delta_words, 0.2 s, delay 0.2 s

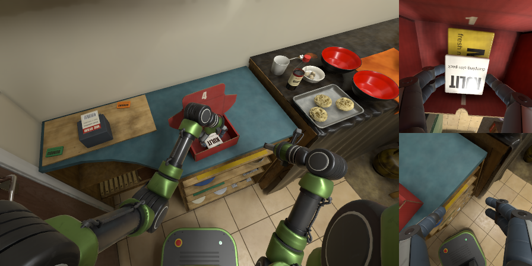R 313 645 330, 21 85 49, 92 0 -39, 73, tips 0 -46 146, 12 44 147, -12 44 146. L 58 733 435, 0 100 0, 90 0 43, 71, tips 0 44 144, 12 -43 146, -12 -43 145. Base. Head 0 57. Camera 778, 0 84 54, 100 0 0

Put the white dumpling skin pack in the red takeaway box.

R right 0 open 1t500500500i500500500m500500500 L left 1 down 2 close 15t500493500i500506499m500507499 B500500500
